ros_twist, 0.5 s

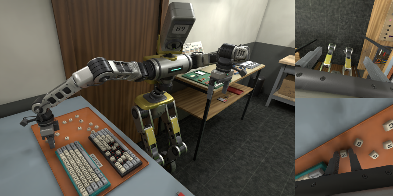R 66 -710 17, 0 0 -100, -99 16 0, 25. L 398 13 243, 0 0 -100, 0 -100 0, 110. Base. Camera 822 -720 619, -71 52 -47, 57 82 4

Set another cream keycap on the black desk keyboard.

right_twist: {linear: {x: 0.000, y: 0.000, z: 0.000}, angular: {x: 0.00, y: 0.00, z: 0.02}}
right_gripper: {position: 0.011}
left_twist: {linear: {x: 0.000, y: 0.000, z: 0.000}, angular: {x: 0.00, y: 0.00, z: 0.00}}
left_gripper: {position: 0.110}
cmd_vel: {linear: {x: 0.000, y: 0.000}, angular: {z: 0.000}}
